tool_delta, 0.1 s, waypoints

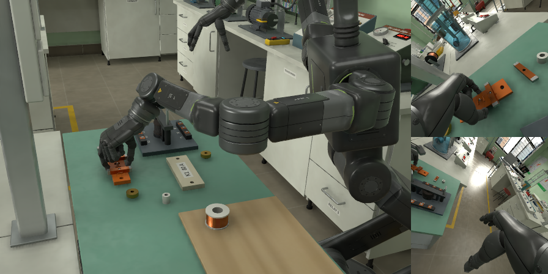R 20 338 1425, 0 100 0, -100 0 0, 96, tips 15 -12 123, 21 106 124, 4 106 125, -13 107 122, -28 104 102. L -215 539 981, -1 100 0, 94 1 33, 21, tips 15 -22 124, 15 -71 125, 7 -45 63, -10 -43 56, -22 -42 51. Base. Camera 556, 1 42 91, 100 -2 0

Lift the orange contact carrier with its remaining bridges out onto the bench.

R500500500500500500500 L500501501499500499485t501482496i502518496m500500500r500500500l501500500 B500500500
